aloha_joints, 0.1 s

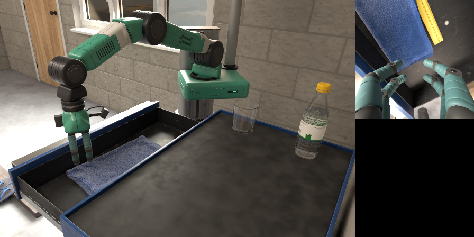R joints 46 63 48 3 67 -62, 523 -473 105, 4 2 -100, 97 26 4, 44, tips 18 -33 147, 18 26 147, -18 27 147, -18 -27 147. Torso joints 839. Camera 1226 -297 572, -88 13 -45, 14 99 2
[0.811, 1.103, 0.846, 0.045, 1.178, -1.090, 0.35, 0.018, -0.033, 0.147, 0.018, 0.026, 0.147, -0.018, 0.027, 0.147, -0.018, -0.027, 0.147, 0.839]

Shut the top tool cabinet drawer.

[0.844, 1.038, 0.955, 0.102, 1.170, -0.979, 0.20, 0.018, -0.023, 0.144, 0.018, 0.010, 0.141, -0.018, 0.010, 0.141, -0.018, -0.010, 0.141, 0.839]
